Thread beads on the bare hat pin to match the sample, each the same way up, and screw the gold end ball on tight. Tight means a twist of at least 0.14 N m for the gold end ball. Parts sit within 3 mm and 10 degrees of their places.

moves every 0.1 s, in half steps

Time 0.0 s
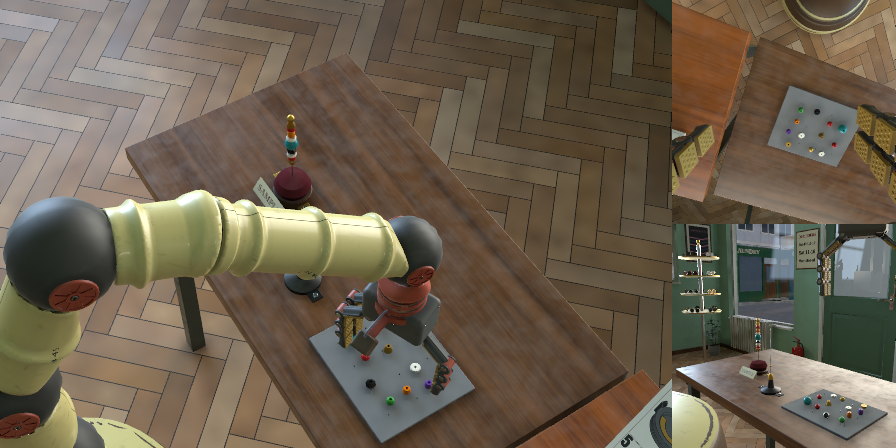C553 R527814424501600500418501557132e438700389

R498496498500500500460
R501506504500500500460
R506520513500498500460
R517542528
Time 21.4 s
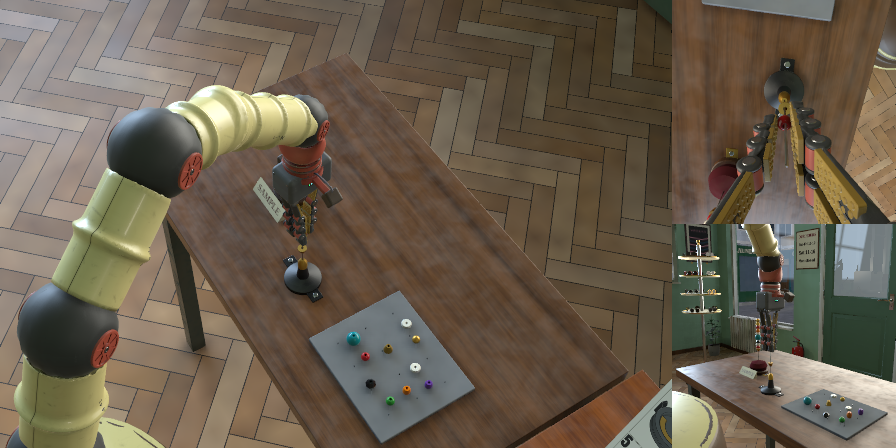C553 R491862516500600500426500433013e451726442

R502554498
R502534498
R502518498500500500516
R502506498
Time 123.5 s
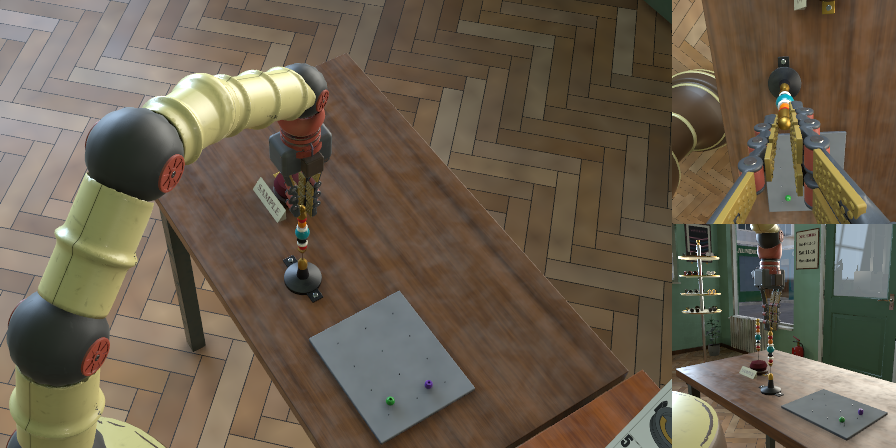C553 R490842515500600500590500545011e447718435

R500498498498616500500
R500498498500608500511
R499498496500568500500
R499498496500526500500
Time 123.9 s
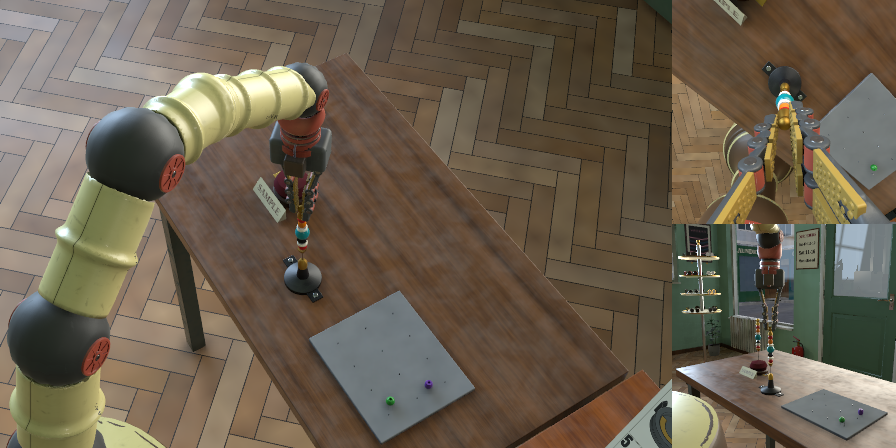C553 R490842515500600500597500476012e447719435

hold
hold
hold
R502494498500492500500
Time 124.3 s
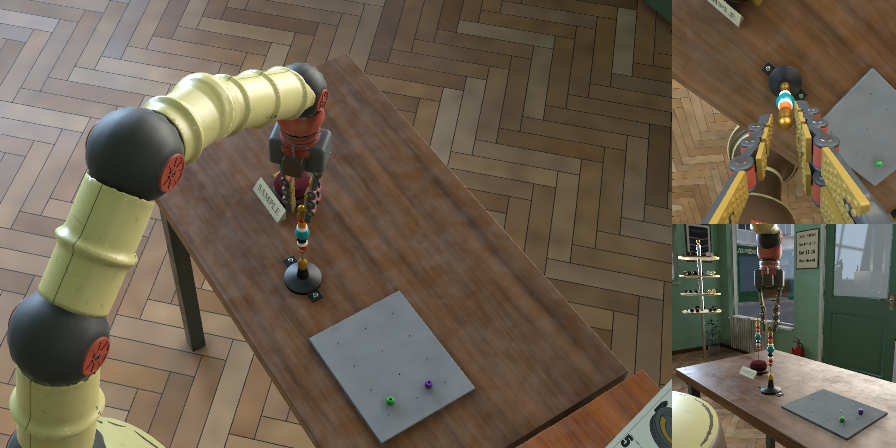C553 R490842515500600500597500474022e447719435

R502496498500454500500
R502496498502412500500
R499496496502388500500
R499496496500384500500
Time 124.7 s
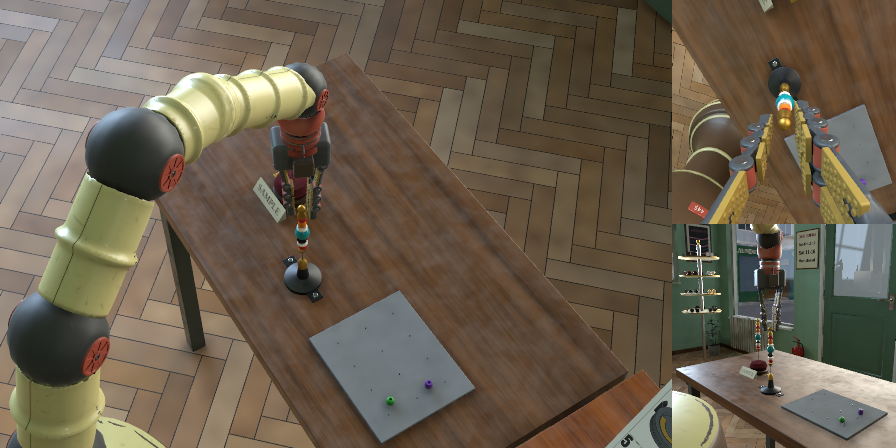C553 R490842515500600500596500526022e447719435

R501496496500384500500
R501496496500386502500
R501496496500386502500
R501496496502384500500
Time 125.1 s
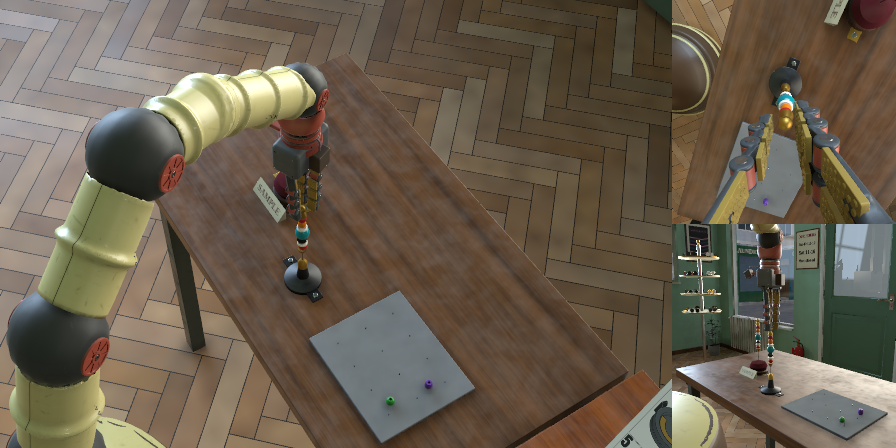C553 R490842515500600500545500589022e447719435

R502498498502384500500
R501496496500384500500
R502496498500384500500
R502496498500386500500
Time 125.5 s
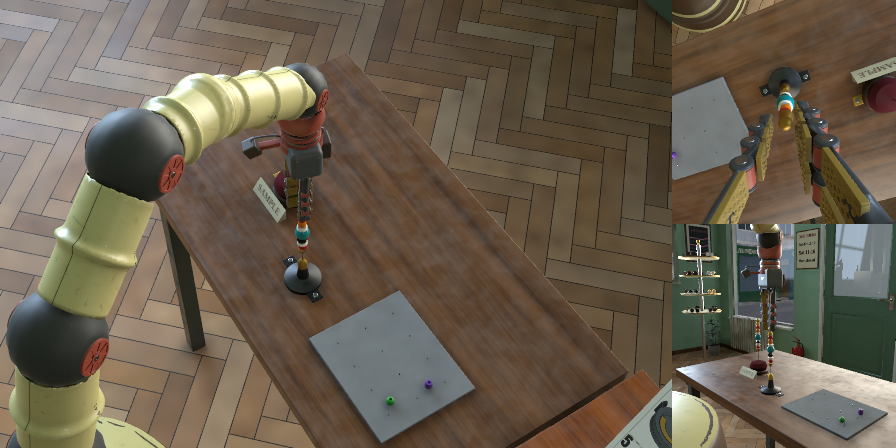C553 R491842515500600500464500593022e447719435

R502496498500386502500
R500496498500384502500
R500498498502384500500
R500498498502384500500
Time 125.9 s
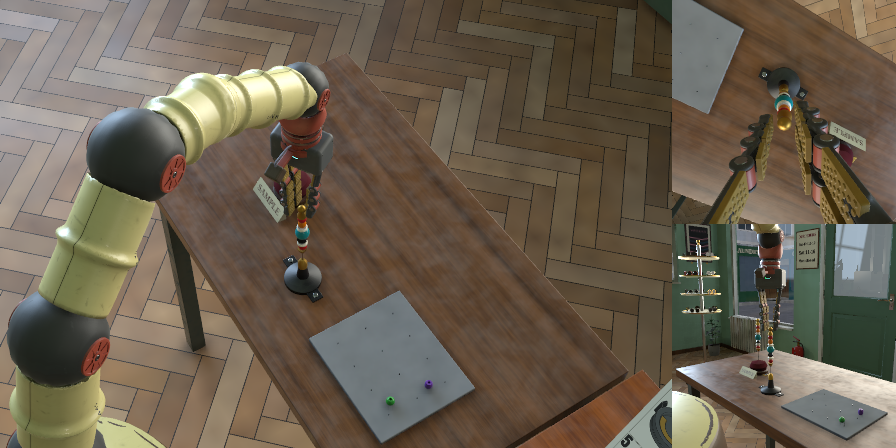C553 R491842515500600500407500536022e447719435

R501496496500384500500
R502496498500386500500
R502496498502386500500
R500496498502384500500
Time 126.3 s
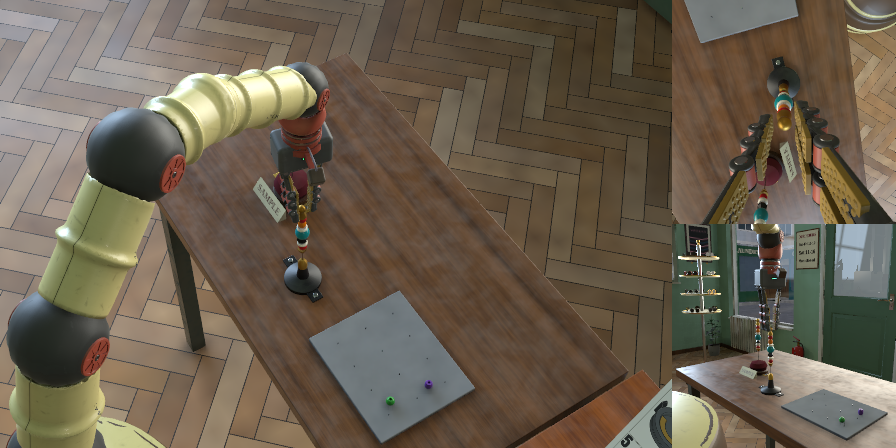C553 R491842515500600500411500455022e447719435

R499496496500384500500
R500498498500384500500
R500498498500386500500
R500496498502386502500
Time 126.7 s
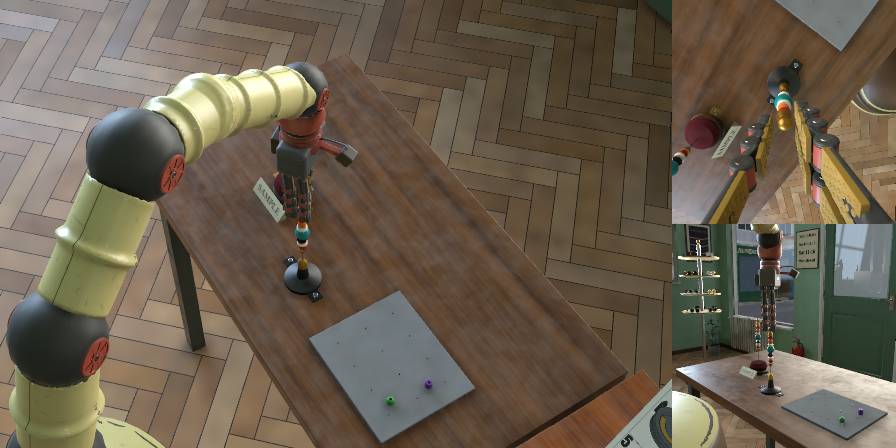C553 R491842516500600500474500403022e447719435

R499496496502384502500
R499496496502384500500
R499496496500384500500
R499496496500392500500
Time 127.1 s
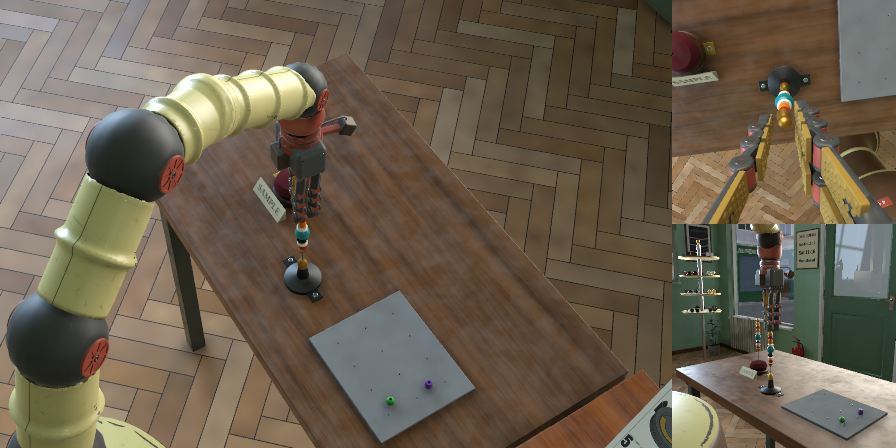C553 R490842515500600500555500416022e447719435

R500498498500432500500
R500498498502474500500
hold
R501496496500500500478
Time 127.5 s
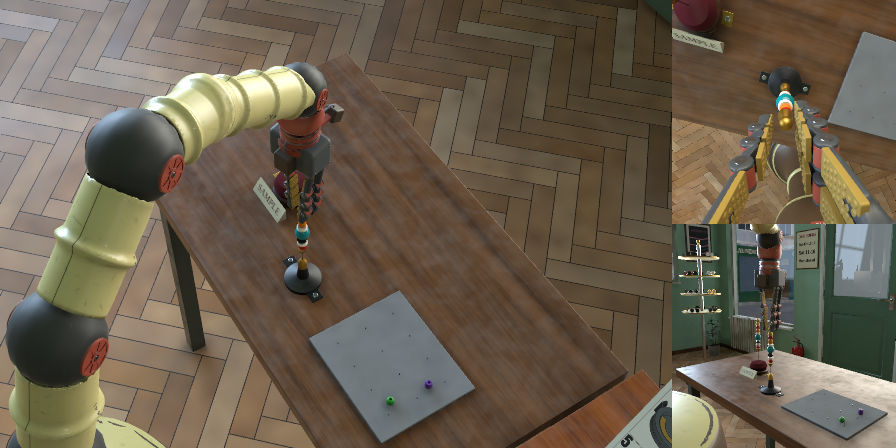C553 R490842516500600500578500437022e447719435

Re506496513
hold
hold
hold
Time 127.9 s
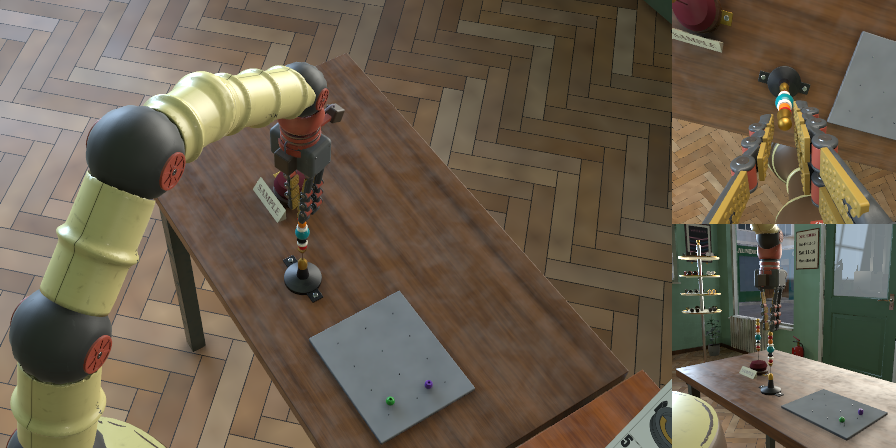C553 R490842516500600500578500437018e447718436

hold
hold
hold
hold
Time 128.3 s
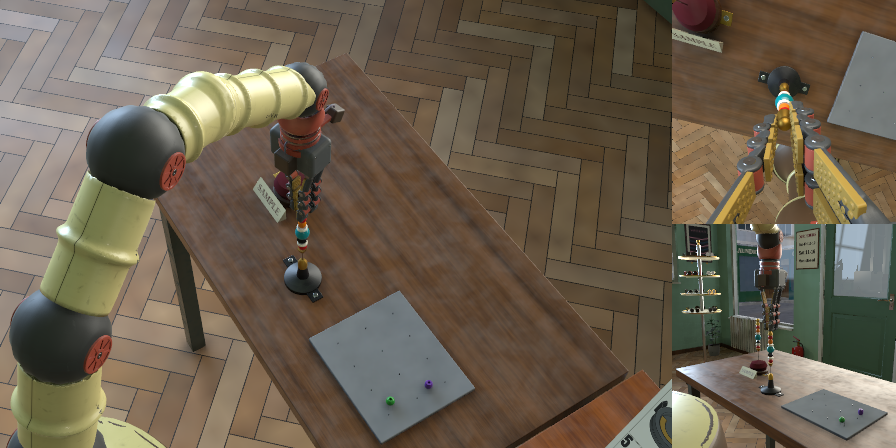C553 R491842516500600500578500437012e447718435

hold
hold
hold
R499494496500548500500
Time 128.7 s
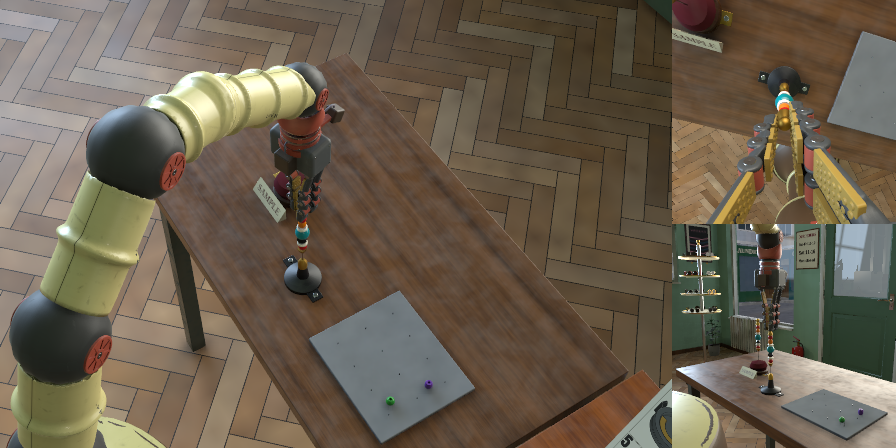C553 R491842516500600500576500435012e447718435

R499494496500594500500
R499494496500614500500
R499494496500614500500
R499494496500616500500
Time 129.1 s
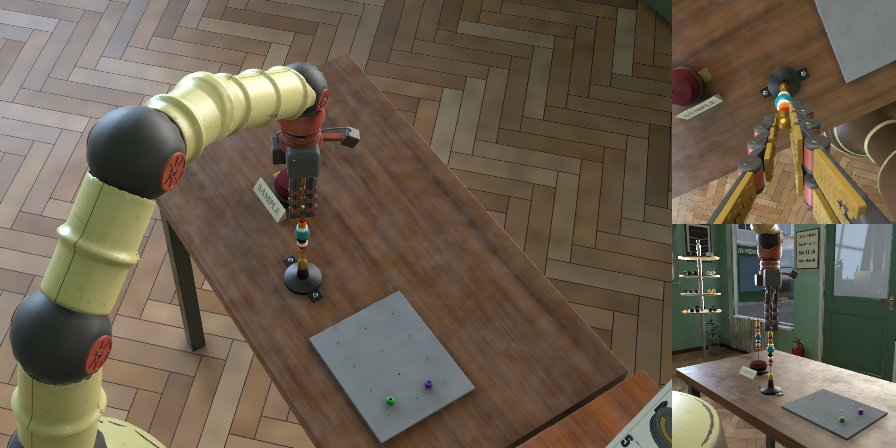C553 R491842516500600500504500400012e447718435

R499494496500616500500
R499494496500616500500
R499494496500616500500
R499494496500616500500
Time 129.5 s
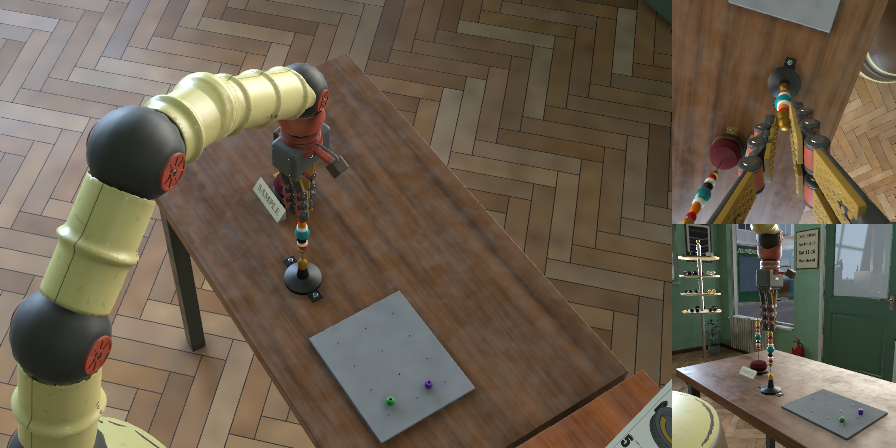C553 R491842515501600500428501430012e447718435

R499494496500614500500
R499494496500614502500
R499494496500616502500
R499494496500616500500
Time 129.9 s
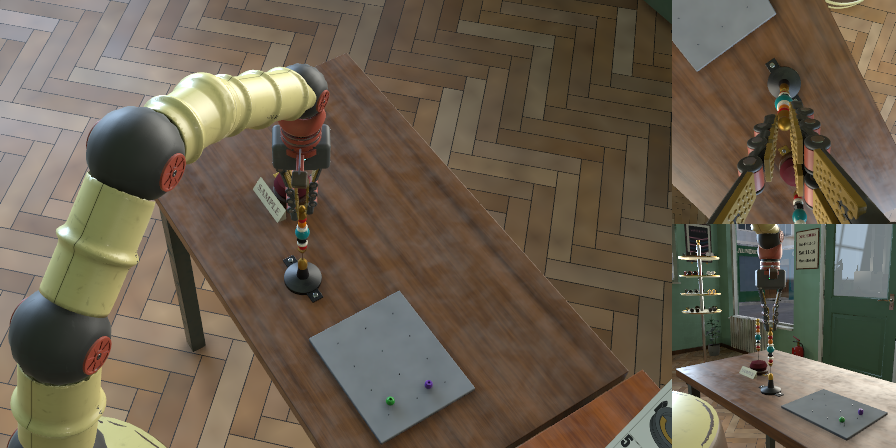C553 R491842515500600500400500506012e447718435

R499494496498616500500
R499494496500616500500
R499494496500616500500
R499494496500614500500
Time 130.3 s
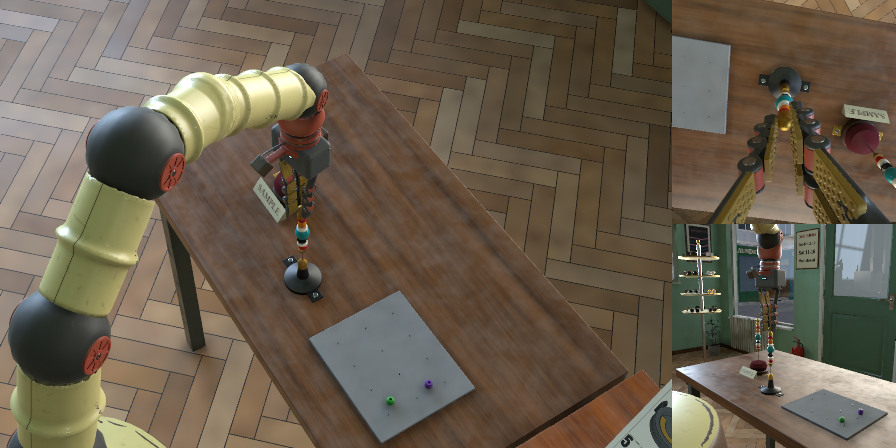C553 R491842515501600500438501578012e447718435

R499494496500614502500
R499494496500616500500
R499494496500616500500
R499494496500616500500
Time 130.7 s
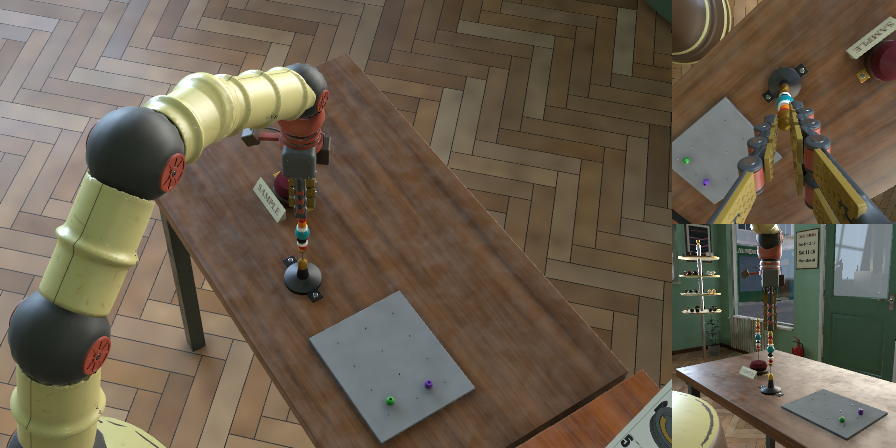C553 R491842515500600500517500599012e447718435

R499496496500608500500
R499494496500568500500
R499494496500526500500
hold
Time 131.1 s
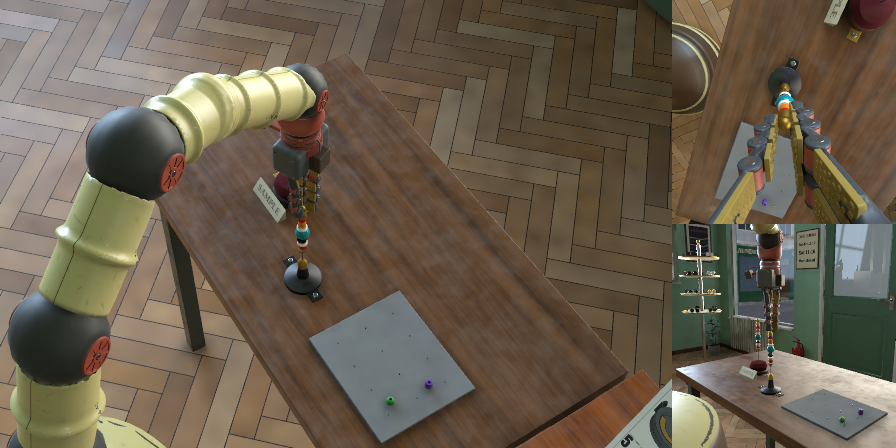C553 R491842515500600500554500584012e447718435

hold
R499496496500548500500
R499496496500594500500
R499496496500614500500
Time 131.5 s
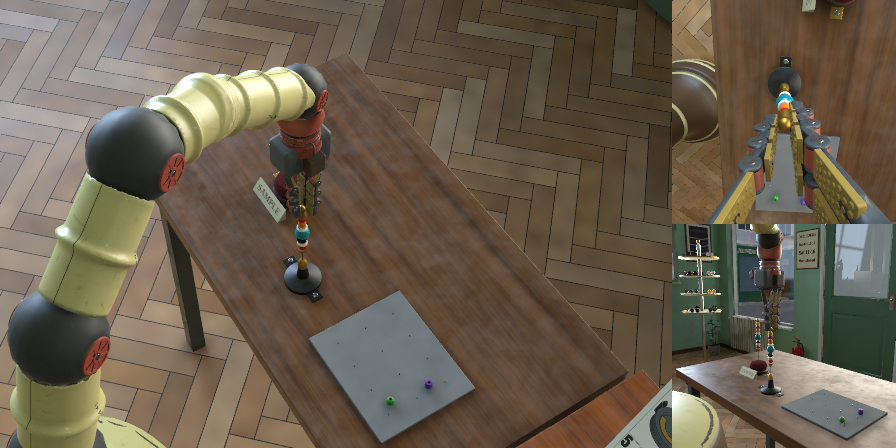C553 R490842515500600500584500554012e447718435

R500494498500614500500
R499494496500604500500
R499494496500586500500
R499494496500552500500
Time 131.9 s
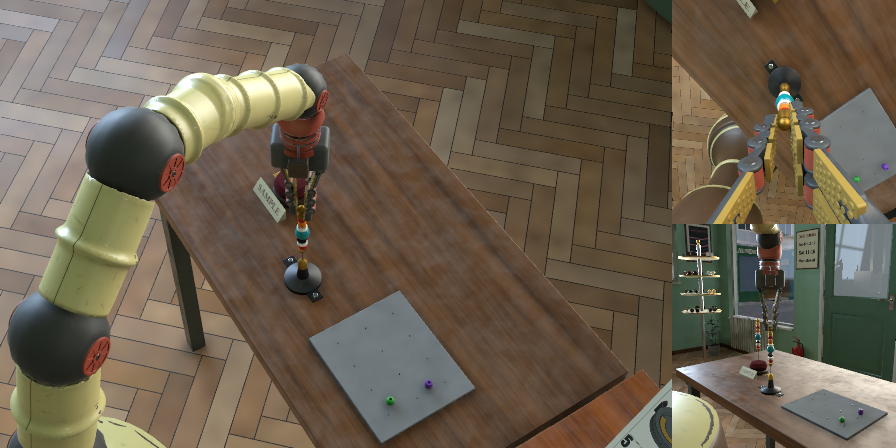C553 R490842515500600500599500490011e447718435

hold
hold
R499494496500502500500
hold
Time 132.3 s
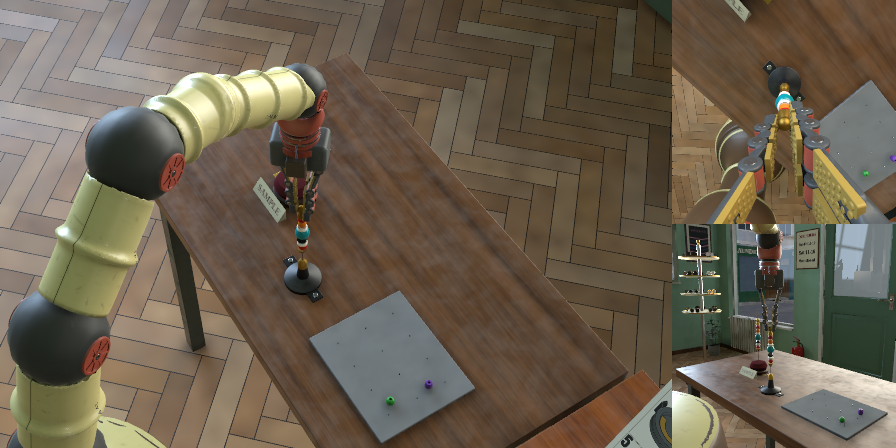C553 R490842515501600500599499486011e447718435

hold
R499494496500518502500
R499494496500532502500
R499494496500526500500
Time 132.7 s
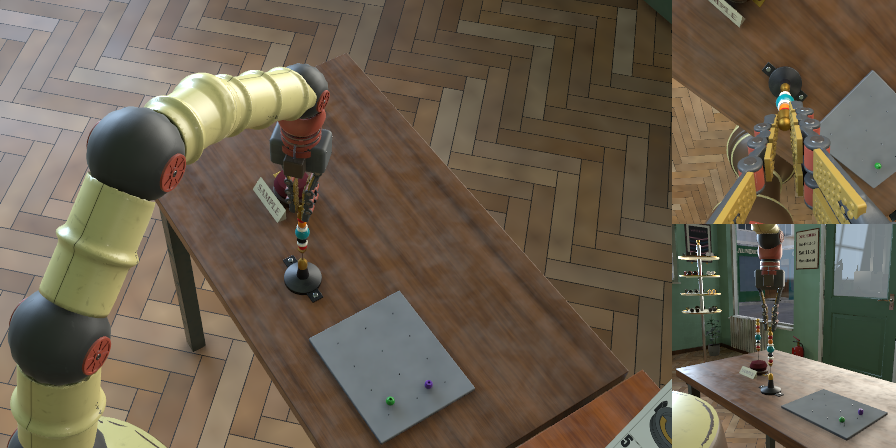C553 R490842515500600500596500473012e447719435

hold
hold
hold
R499494496500500500528
hold
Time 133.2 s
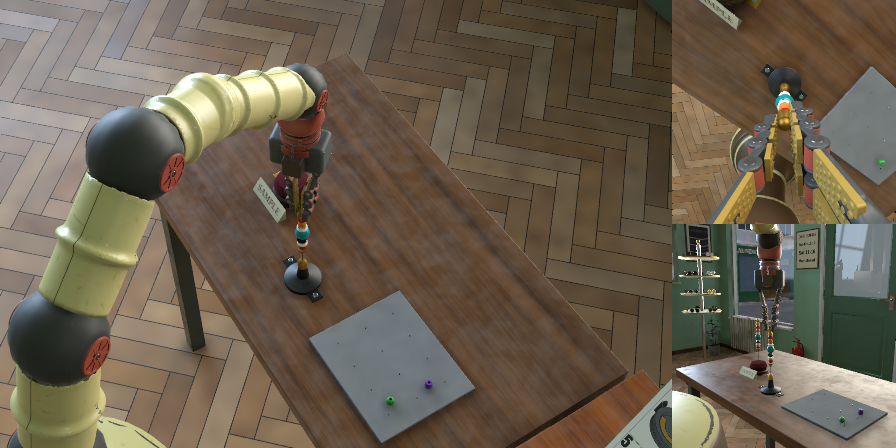C553 R490842515500600500596500471012e447718435

hold
hold
hold
hold
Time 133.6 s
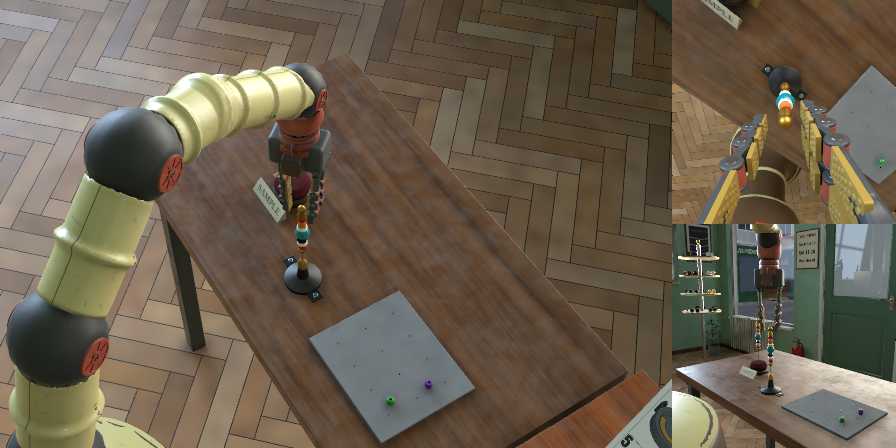C553 R490842515500600500596500471039e447718435

hold
hold
R499484496
R499460496
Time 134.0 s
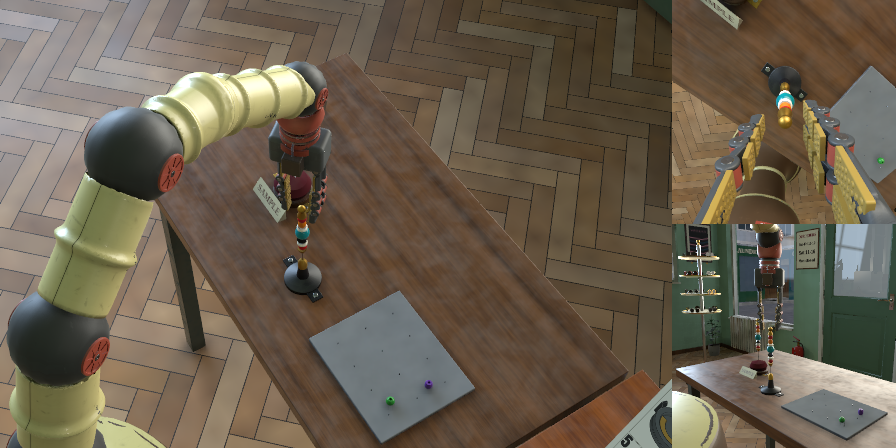C553 R490840515500600500596500471040e447718435

R501432496
R502412498
R502412498
R500432498
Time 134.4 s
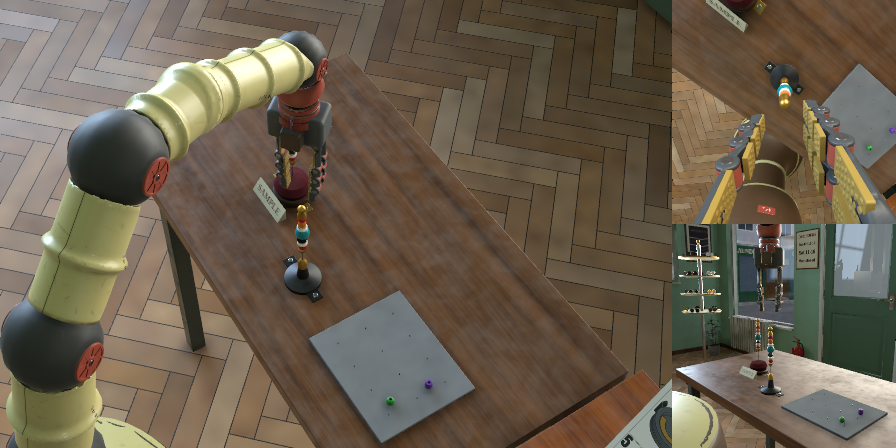C553 R490824515501600501596500471040e444714430

R500460498
R500482498
hold
hold
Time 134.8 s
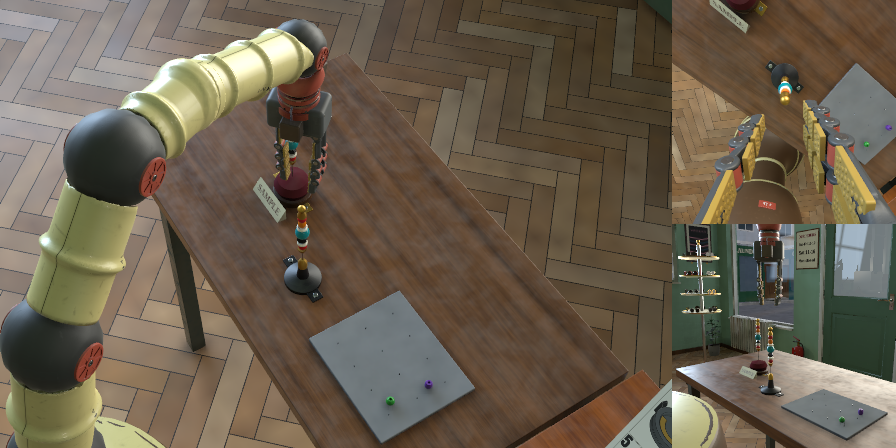C553 R490821516500600500596500471040e443712429

hold
hold
hold
R501498496
